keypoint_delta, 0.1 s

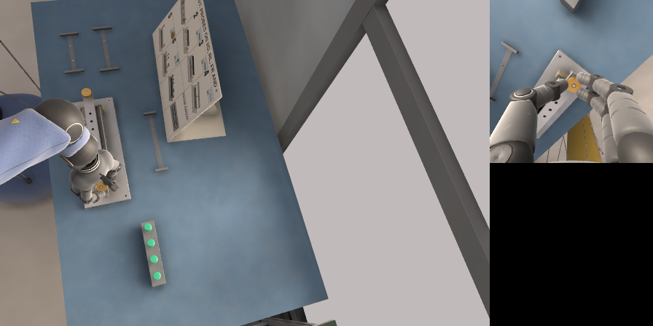R -227 1039 305, 0 100 0, -66 0 -75, 13, tips 0 -17 176, 15 18 177, -15 20 177. Base. Camera 2002, 15 93 35, 99 -16 0

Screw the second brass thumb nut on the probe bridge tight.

R500500499495500484503500518t500523489i500483493m500482493 B500500500
